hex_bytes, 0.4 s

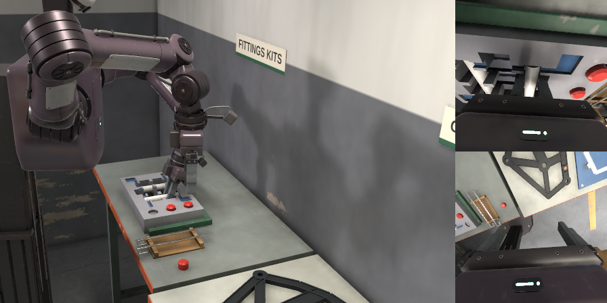R -69 472 1031, 0 100 0, 12 0 -99, 110. L -181 784 1549, -31 94 -14, 41 -1 -91, 24. Base. Camera 1630, 1 37 93, 100 -3 0

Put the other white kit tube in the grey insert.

80080080080080080000082E80285F800800800DB5800800800
